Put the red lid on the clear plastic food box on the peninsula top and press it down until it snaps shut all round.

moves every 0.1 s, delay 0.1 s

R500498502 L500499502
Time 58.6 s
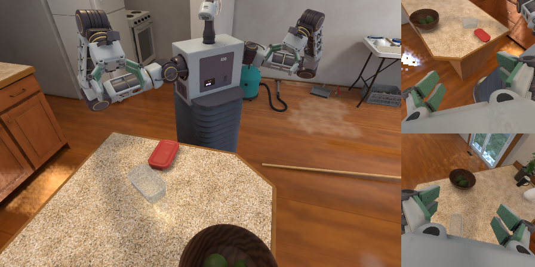C539 R449571385544559433417500445112e386621465 L584591475440567455425475562112e656626557

L500498502
L500497502
R501499502e501500500 L501495502e500496499
Re501500500 L501492501e500494500
Re501500500 L501490501e500492500
Re502500500 L500489502e500491500
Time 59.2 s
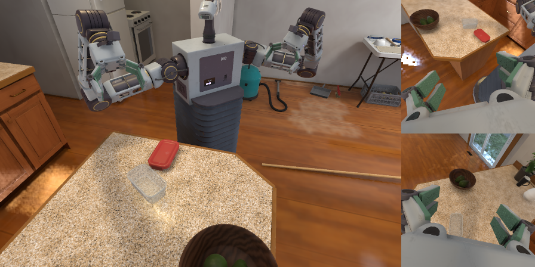C539 R449571385544559433417500445112e387621465 L584590475440567455425475562112e656625557

Re502500500 L500488502e500489500
Re502500501 L500485502e500487500
Re503500501 L501484502e500486499
Re503500502 L501482502e500484499
Re504500502 L500482502e500483499
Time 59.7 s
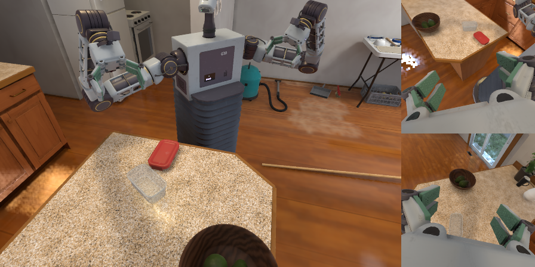C539 R449571385545559433417500445112e388622465 L584582475440567455425475562112e656618557

Re504500503 L500480502e500482499
Re504499504 L500479502e500481499
Re504499505 L501478501e500480499
Re505499505 L501478501e500479499
Re505498506 L500477502e500479499
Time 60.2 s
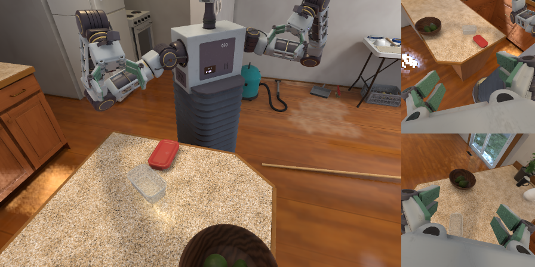C539 R449571385545559433417500445112e390622467 L584572475440567455425475562112e656607557

Re505497507 L500477502e500479499
R500499503e505497508 L500476502e500478499
Re505497508 L501477502e500479499
Re504496508 L501477502e500480499
R501498502e504495508 L501478502e500480498
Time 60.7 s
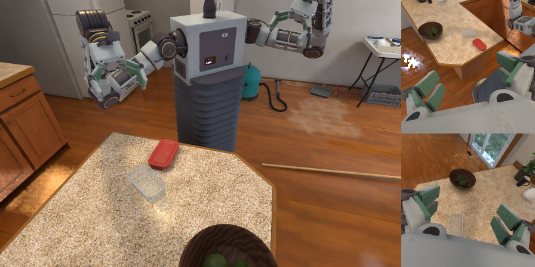C539 R449571386544559433417500445112e393621471 L584559475440567455425475562112e656595556

Re504494508 L500478502e500480499
Re504494509 L500479502e500481499
Re505494509 L501480502e500482500
R500498502e505494510 L501482502e500483501
Re505493511 L501483502e500483502
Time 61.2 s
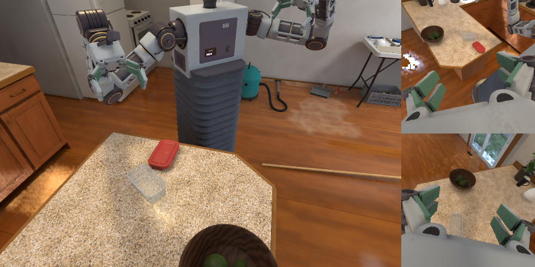C539 R449571385544559433417500445112e396619476 L584548475440567456425475562112e656584556

Re504493509 L500485502e500485501
Re503495507 L500487502e500488500
Re502496505 L500490502e500491499
R501497502 L500490502e500493499
L500492502e500494499
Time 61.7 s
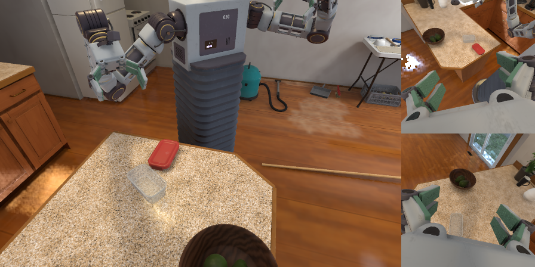C539 R449571385545559433417500445112e398617481 L584541475440567455425475562112e656576557

L501494502
hold
hold
hold
R500498502 L500498502
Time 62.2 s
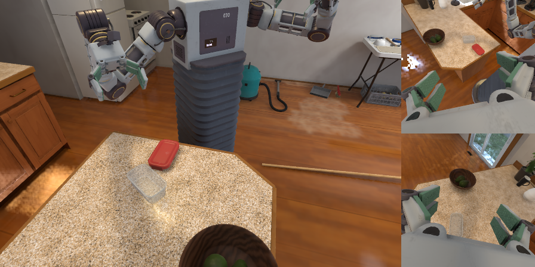C539 R449571385544559433417500445112e399616482 L584539475440567455425475562112e656574557

R501504502501502500500
R502512502502504501500
R504524503505507502500
R505536504507511503500
R506545505509513503500
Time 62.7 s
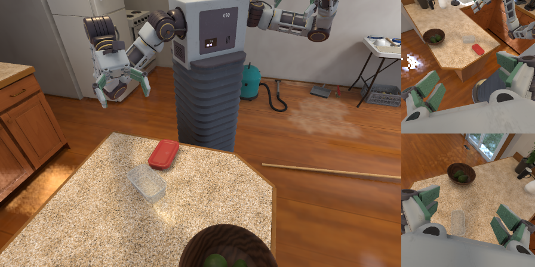C539 R450580386538564433412501452112e399617485 L584539475440567455425475562112e656574557

R507549506509514503500
R507550509509515503500
R508549513509515503500
R508547519508514502500
R508546524507514502500
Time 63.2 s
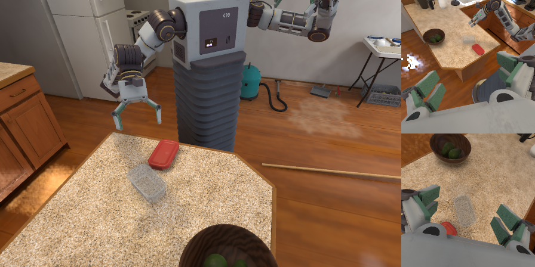C539 R454608390516576437402502478112e398621494 L584539475440567455425475562112e656574557

R508544528507513501500
R508541530506513501500
R507540533506513501500
R507539535505512500500e492492522
R507537536505512500500e477476515
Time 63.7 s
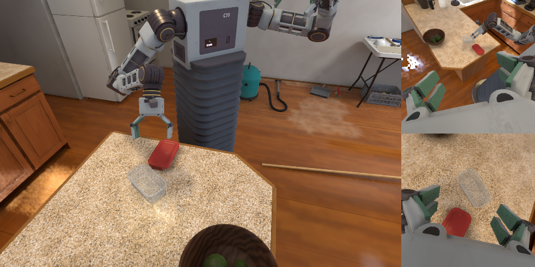C539 R458632405499583445400501504112e400625507 L584539475440567455425475562112e656574557

R507536537505511500500e472469504
R507535534504510500500e476472496
R506531530504509499500e483478492
R504521522503507499500e489483489
R503512514502505500500e495492492
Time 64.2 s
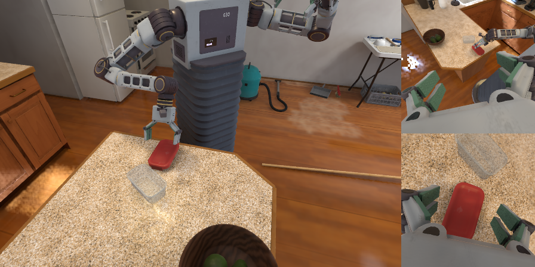C539 R462652423489587452403500524112e388612511 L584539475440567455425475562112e656574557

R501504507
R500500503
hold
hold
hold
hold
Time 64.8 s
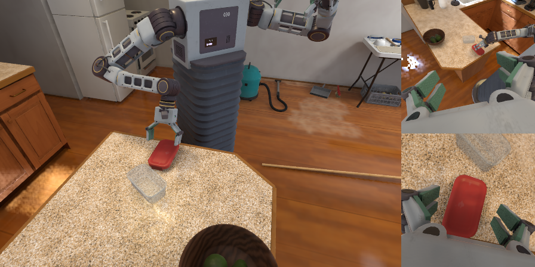C539 R462654425487588453404500527112e387609510 L584539475440567455425475562112e656574557

R500497501
hold
hold
R499498501
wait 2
R499503501
R499508499
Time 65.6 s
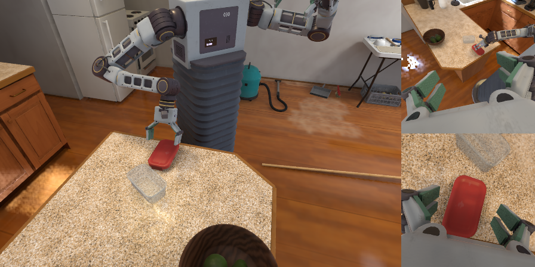C539 R462654425487588453404500527112e387609510 L584539475440567455425475562112e656573557

R498516498
R498522496e497495491
R497523496500500499500e493487484
R497520496e493486482
R499514499e496490485
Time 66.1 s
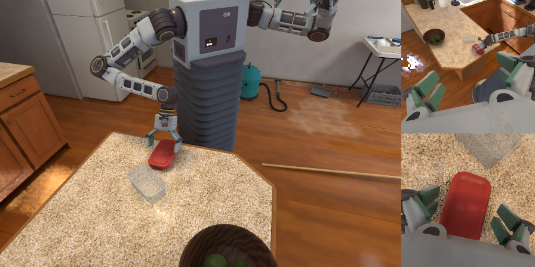C539 R461663423487588453404500527112e385607507 L584539475440567455425475562112e656574557

R499508500e498493489
R499503501e499495493
Re501499496
hold
R500498501500500500470
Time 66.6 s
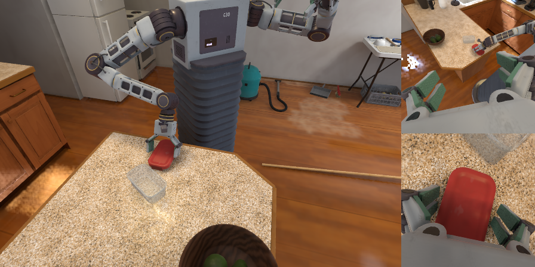C539 R461669422488588454404501527112e383603502 L584539475440567455425475562112e656574557

hold
hold
hold
hold
hold
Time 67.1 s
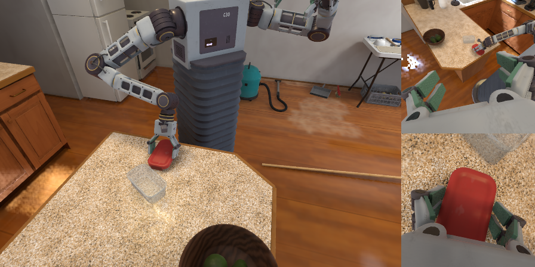C539 R461668422488588454404500527097e383603502 L584539475440567455425475562112e656574557

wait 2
R500492501
R500483501
R500469501
R500458499
R497454492499495500500
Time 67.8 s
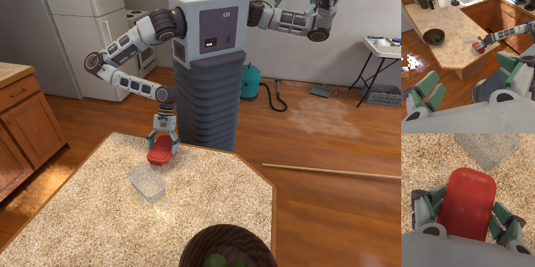C539 R461659422488588454404501527097e383602503 L584539475440567455425475562112e656574557

R494456483498490500500
R491469476496486501500
R490482470495483501500
R489489468494482500500
R490490469494482499500
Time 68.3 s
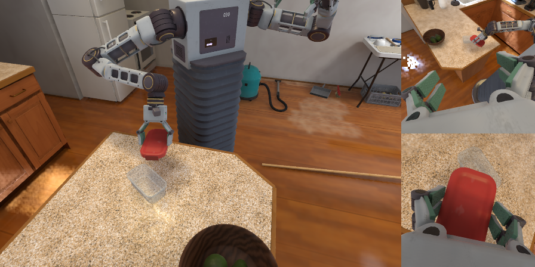C539 R457642410499585447400501503097e380598505 L584539475440567455425475562112e656574557

R490492471494482499500
R491493473494482499500e500501504
R492494475493482499500e503508506
R493495478493482498500
R494496481493483497500e501502502
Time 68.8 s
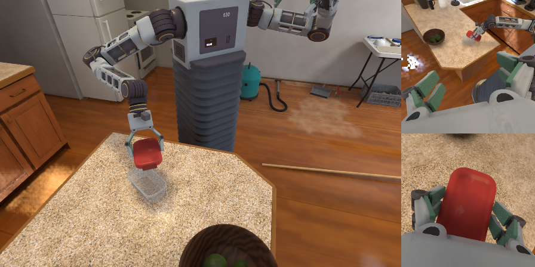C539 R452639394521579442405501468097e380598509 L584539475440567455425475562112e656574557

R494498483493483497500e505510503
R495499486493483496500e505509502
R497500488493483496500
R497500489492484496500
R497500491493486497500
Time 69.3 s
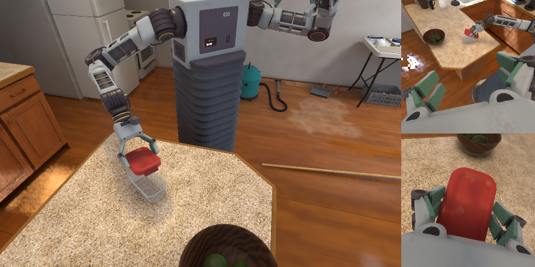C539 R450639385545569443421502439097e381600510 L584539475440567455425475562112e656573557

R498499494495490498500
R499499497497494498500
hold
R500498502499499500500
hold
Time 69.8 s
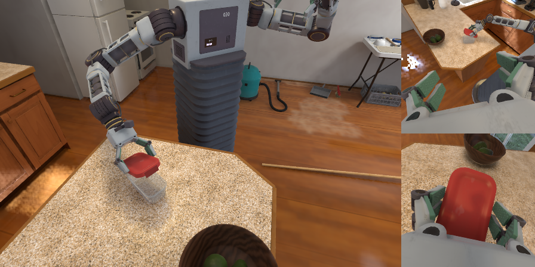C539 R449640382555563445430500429097e382601508 L584539475440567455425475562112e656573557

hold
hold
R501498501
R501500501
R502504502501500500500
R503509503501499500500
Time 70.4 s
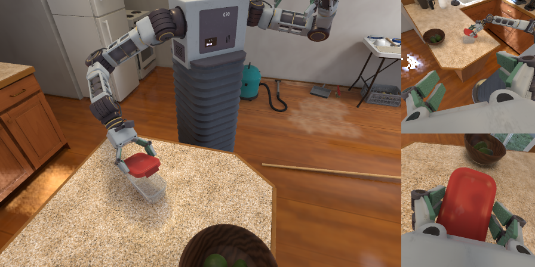C539 R449640382555563446430500429097e382601508 L584539475440567455425475562112e656573557

R502514503
R501516501
R501515501
R502509500
R504503497
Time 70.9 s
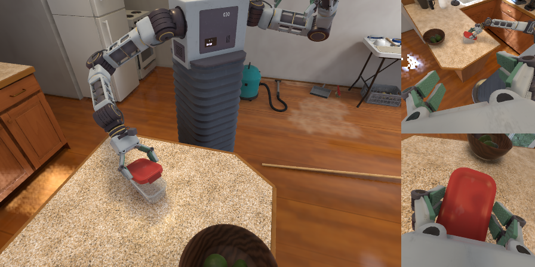C539 R450649382556564447430501428097e383603508 L584539475440567455425475562112e656573557

R506500496501500501500
R507500496502500502500
R506502496504500504500
R505505497506500507500
R505507497508500509500
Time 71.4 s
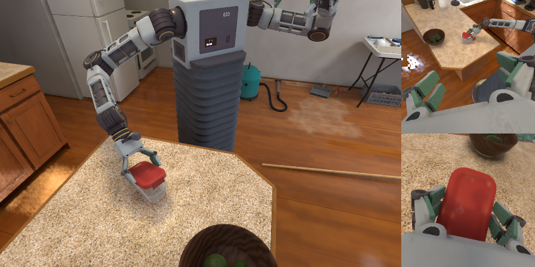C539 R453651379553569450430501428097e382601502 L584539475440567455425475562112e656573557

R505508498510500510500e497475465
R504508498510500510500e498474465
R503508499509500509500e501475466
R502507500508500508500
R501505501505500506500
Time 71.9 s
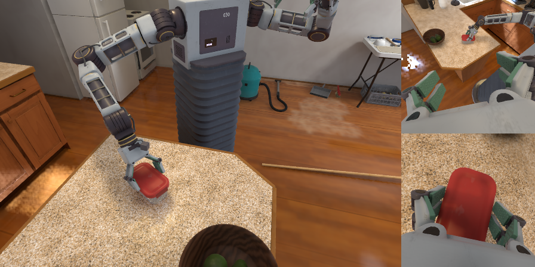C539 R455656377539585463430501428097e381589485 L584539474440567455425475562112e656574557

R500504502503500504500
hold
hold
hold
hold
R500504502
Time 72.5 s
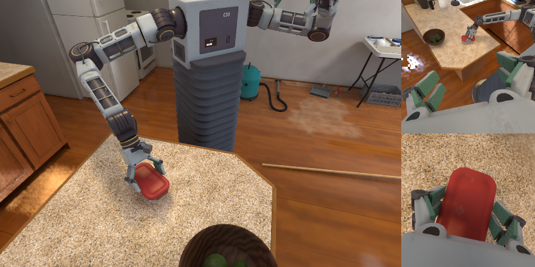C539 R455657377534588466430500429097e382584479 L584539475440567455425475562112e656574557

R500507502
R500509503
R500511503
hold
hold
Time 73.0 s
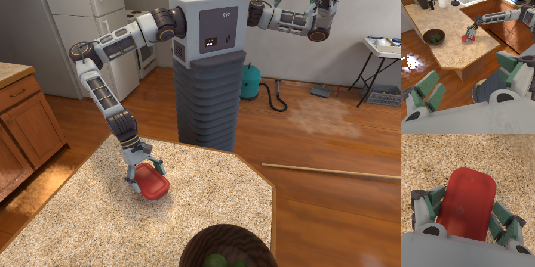C539 R455658377534588466430500429097e382584479 L584539475440567455425475562112e656574557

R499507502
R499503502
R499502502
R500501502501500500515
hold
R500500503
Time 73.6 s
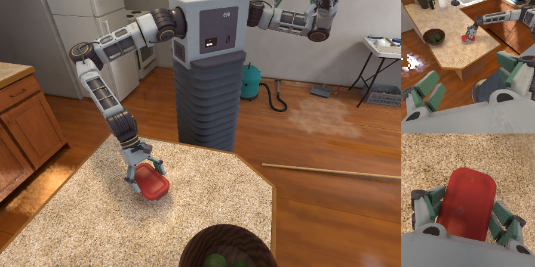C539 R455658377534588466430500428099e382584479 L584539474440567455425475562112e656574557

hold
R500496503
R499491503
R498484504
R496472507498500498500
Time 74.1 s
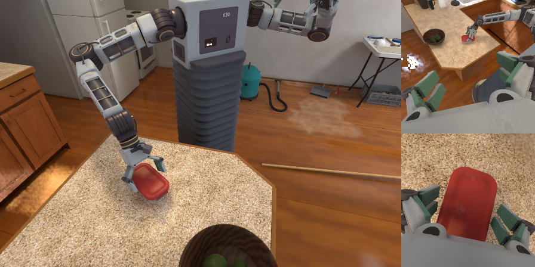C539 R455657377534588467430500429112e382585480 L584539475440567455425475562112e656574557

R492463509495500495500
R490463512492500491500e495519537
R489466512489500488500e498522542
R489470511488500488500e502524541
R490473510488500488500
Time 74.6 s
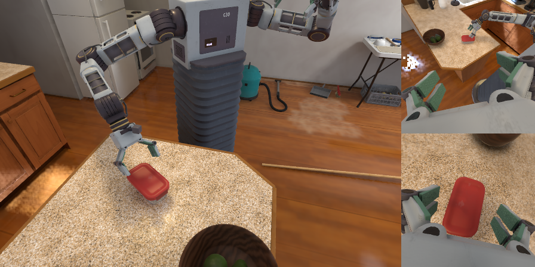C539 R450640382545579457430501428112e380594498 L584539475440567456425475562112e656574557

R493479508491500491500
R496486505494500494500
R499492503497500497500
hold
hold
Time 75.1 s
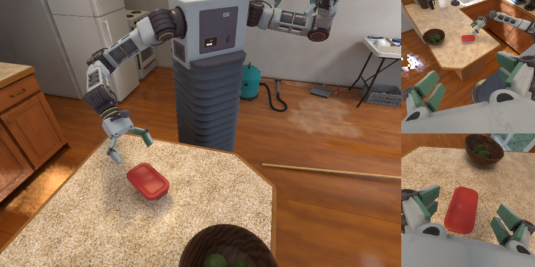C539 R446631385555565447430501428112e382603511 L584539475440567455425475562112e656574557

hold
hold
hold
R501498502
hold
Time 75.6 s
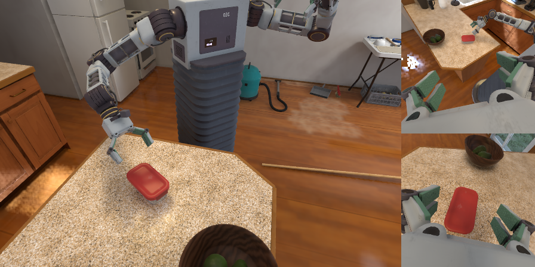C539 R446631385555565447430501428112e382603511 L584539475440567455425475562112e656574557

R501498502
hold
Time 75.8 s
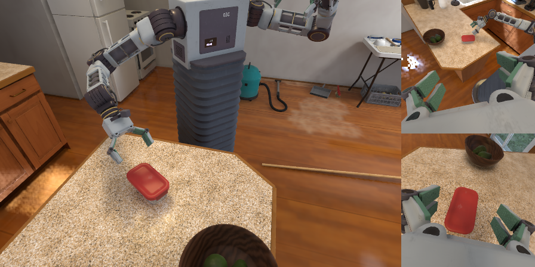C539 R447631385555565447430501428112e382603511 L584539475440567455425475562112e656574557

hold
hold
hold
hold
hold
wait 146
done
